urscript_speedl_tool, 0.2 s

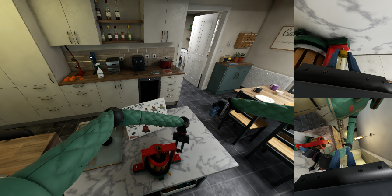R 416 445 484, -87 0 -50, 0 -100 0, 20. L 230 743 402, -17 82 -55, 95 0 -31, 29. Base. Camera 823, 0 56 83, 100 1 0

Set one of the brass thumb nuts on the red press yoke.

speedl(in_tool([0.000, 0.000, 0.000, 0.00, 0.00, 0.00]), a=5) # right
rq_move(210) # right
speedl(in_tool([-0.055, 0.000, 0.056, 0.00, 0.00, 0.00]), a=5) # left
rq_move(255) # left
set_base([0.000, 0.000, 0.00])
